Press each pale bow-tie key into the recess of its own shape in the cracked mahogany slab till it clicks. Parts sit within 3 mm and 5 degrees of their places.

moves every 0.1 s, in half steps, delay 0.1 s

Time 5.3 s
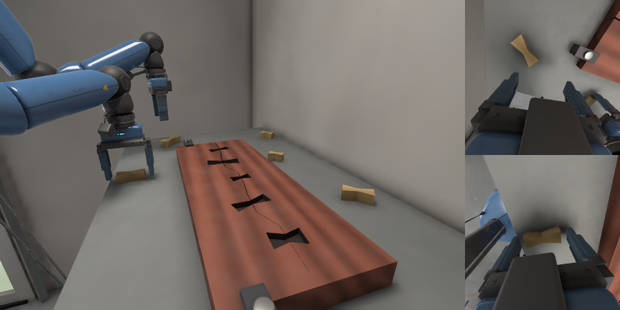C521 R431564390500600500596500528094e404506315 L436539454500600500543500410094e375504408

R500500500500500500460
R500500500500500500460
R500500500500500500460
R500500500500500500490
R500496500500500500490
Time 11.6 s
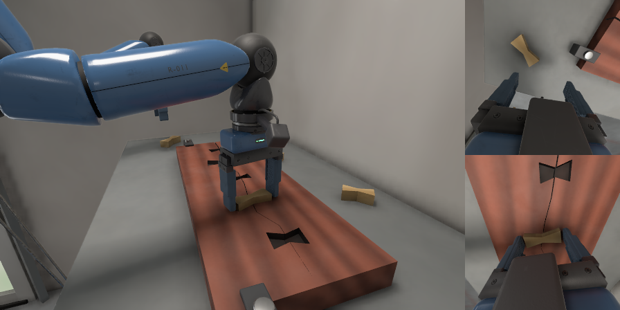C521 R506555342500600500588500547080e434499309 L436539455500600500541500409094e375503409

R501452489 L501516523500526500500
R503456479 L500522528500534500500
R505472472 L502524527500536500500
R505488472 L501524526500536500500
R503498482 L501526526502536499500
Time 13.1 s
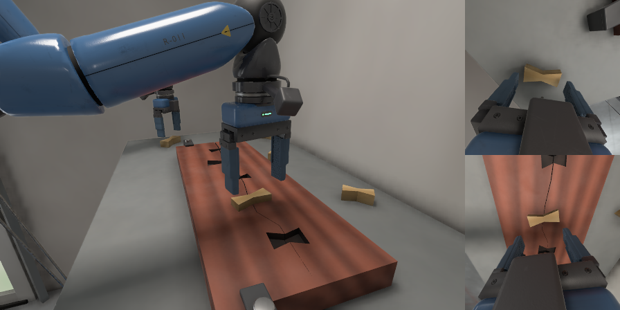C521 R508546336500600500588500547080e434500307 L437557470500600500464500407094e379500416

hold
hold
L500518500
L498534501
L498534501
L500524500
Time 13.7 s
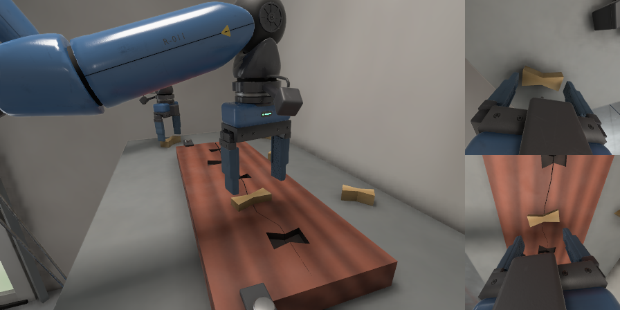C521 R508546336500600500588500547080e434500307 L437563470500600500464500407094e379500416

L500512500
hold
L499500498
hold
hold
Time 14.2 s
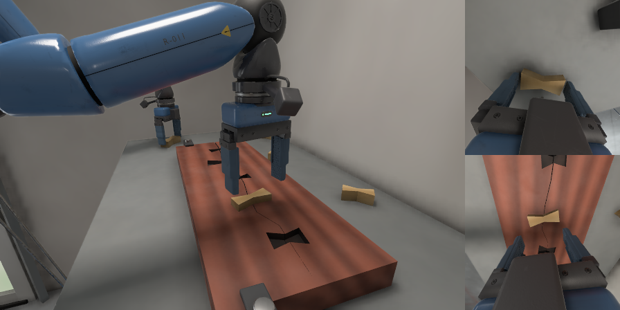C521 R508546336500600500588500547080e434500307 L437564470500600500464500407094e379500416

hold
L500498500500500500460
L500498500500500500460
L500500500500500500460
hold
L500500500500500500460
L500498500500500500490
L500486500500500500490
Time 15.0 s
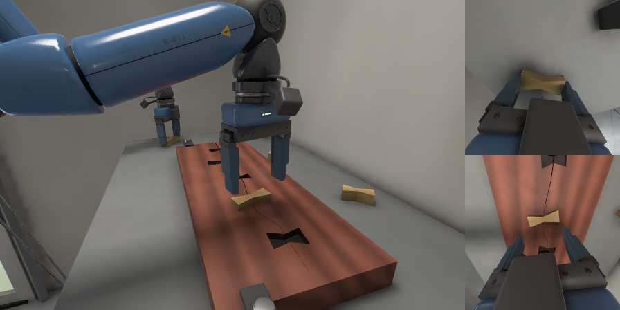C521 R508546336500600500588500547080e434500307 L437564470500600500464500407081e379500416

L500466500500500500490
L505450493500506500500
L513438478500518500500
L528440458500526500500
L543454440500530500500
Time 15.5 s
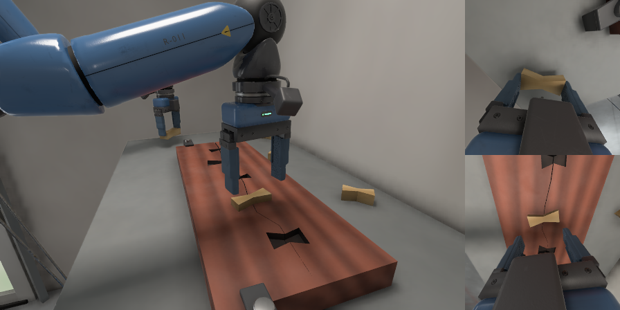C521 R508546336500600500588500547080e434500307 L441551465500600500454500411081e379501414

L554468425500530500500
R500500500 L558480420498530501500
L558488420498532501500
L556494418500532500500
L558496420499532498500
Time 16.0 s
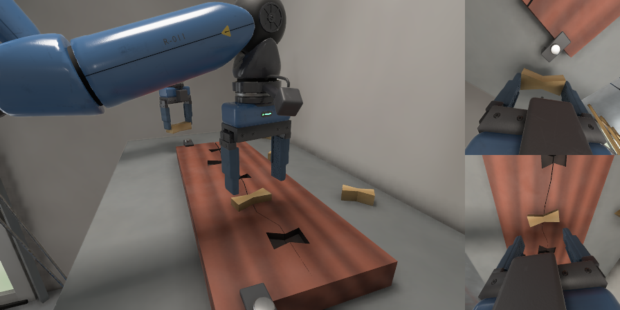C521 R508546336500600500588500547080e434500307 L455546446499600500431500427081e386500407

L558498420499532498500
L556498418500532500500
L556498418500530500500
L559498418499530498500
L559500418499532498500
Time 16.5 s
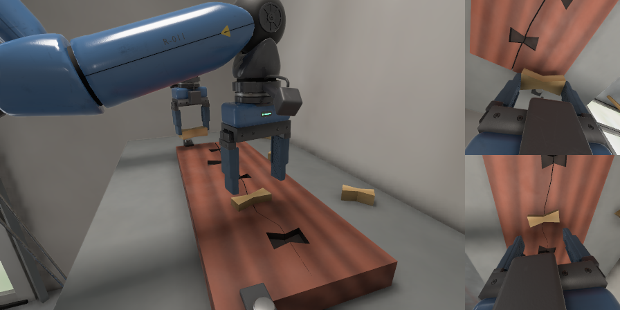C521 R508546336500600500588500547080e434500307 L471546423499600500413500451081e396496401

L558500420500532500500
L558500420499532498500
L552500425499530498500
L545500433500524500500
L537502448500520500500
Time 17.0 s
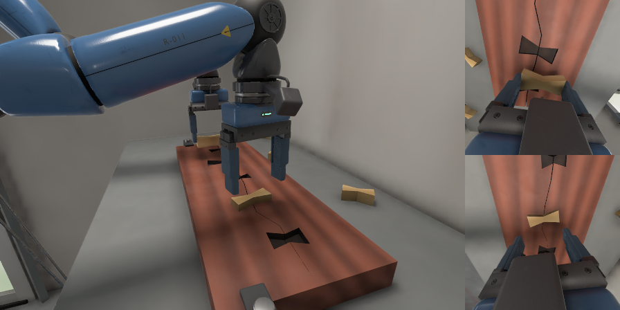C521 R508546336500600500588500547080e434500307 L488546399499600500402499481081e408488393

L527504464499514498500
L516506479499508498500
L505508490
L499508498
L498504501
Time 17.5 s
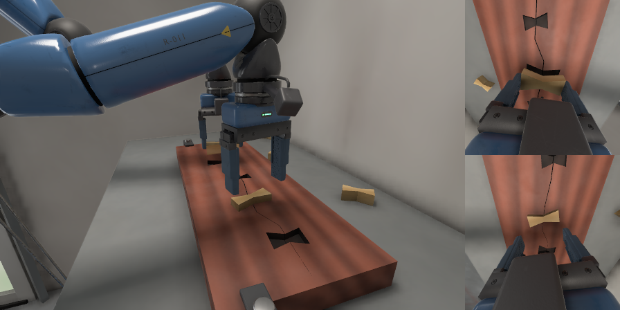C521 R508546336500600500588500547080e434500307 L492548393500600500401500489081e412485391

hold
hold
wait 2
L500514500
L500528500
L498526501
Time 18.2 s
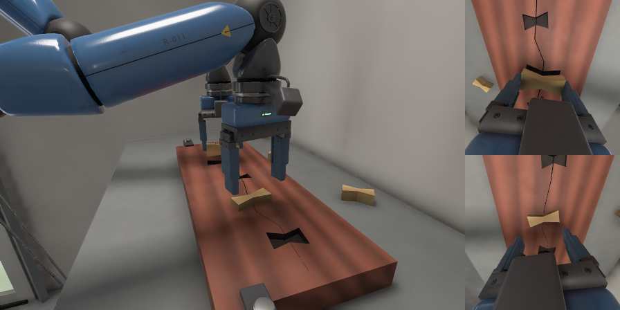C521 R508546336500600500588500547080e434500307 L492551393500600500401500489081e412484391

L498518501
L500516500
L500514500
L500508500
hold
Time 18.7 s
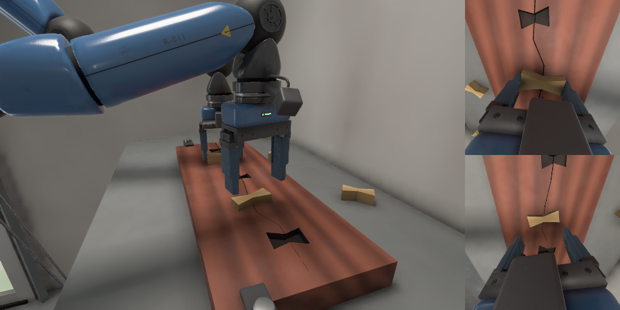C521 R508546336500600500588500547080e434500307 L492556394500600500401500489081e413484391

hold
L500504500
L500512500
L500516500
L500516500
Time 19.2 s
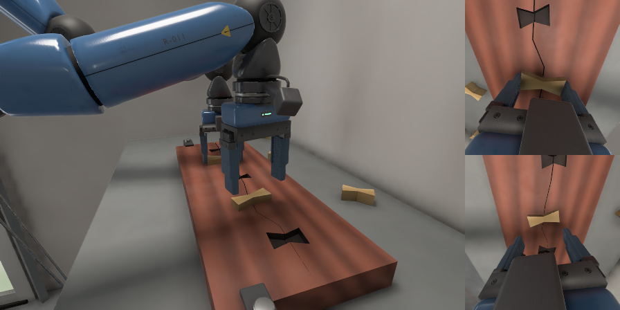C521 R507546336500600500588500547080e434500307 L492557394500600500401500489081e413483391

hold
L500516500
hold
hold
L500506500
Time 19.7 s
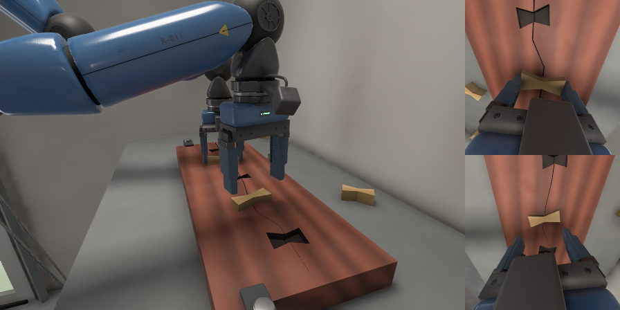C521 R507545336500600500588500547080e434500307 L492557394500600500401500489081e414482391

L500498500
hold
hold
L500496500
hold
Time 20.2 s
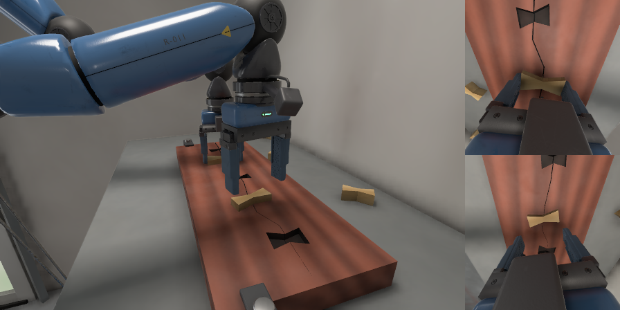C521 R508546336500600500588500547080e434500307 L492557394500600500401500489081e413483391

hold
L500496500500500500511
hold
hold
hold
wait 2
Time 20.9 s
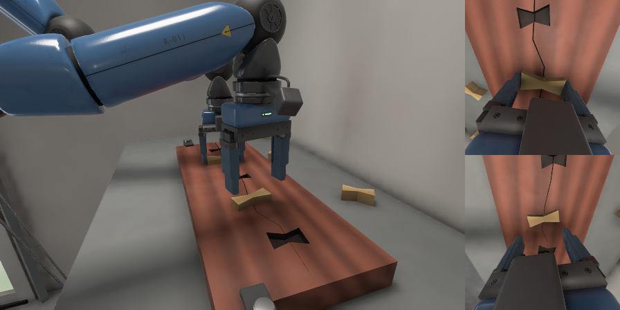C521 R508546336500600500588500547080e434500307 L492557394500600500401500489092e413483391

L499498498
L499480498
L500460500
L498456501
L497466500
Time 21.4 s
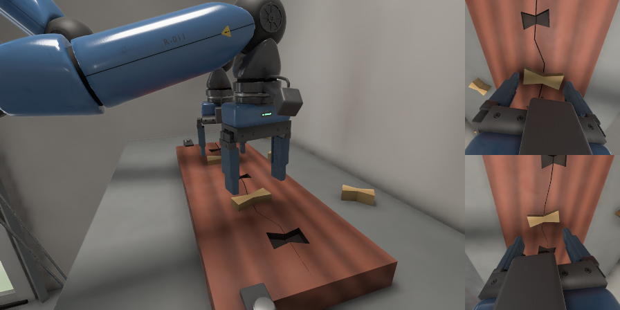C521 R508546336500600500588500547080e434500307 L492550394500600500401500489092e412484391

L499482498
hold
hold
hold
B501500500
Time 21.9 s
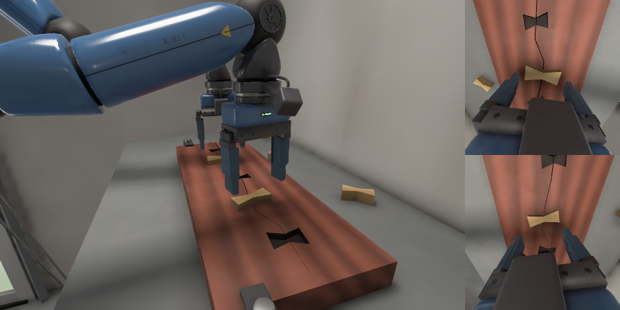C521 R508546336500600500588500547080e434500307 L492548394500600500401500489092e412485391

B505500500
B511500501
B516500501
B521500501
B524500502
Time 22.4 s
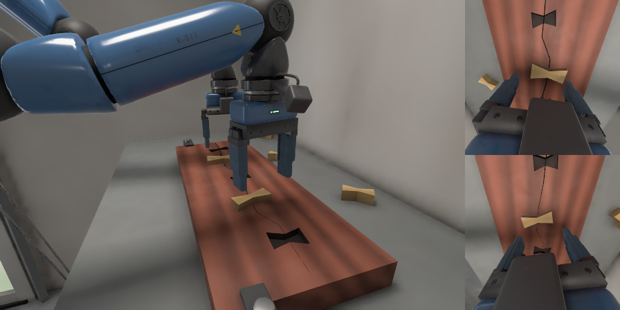C521 R513545339500600500588500548080e440500310 L497547397500600500401500488092e418485394

L501500502 B527499502
B529499502
B531500502
B531500502
B530500502
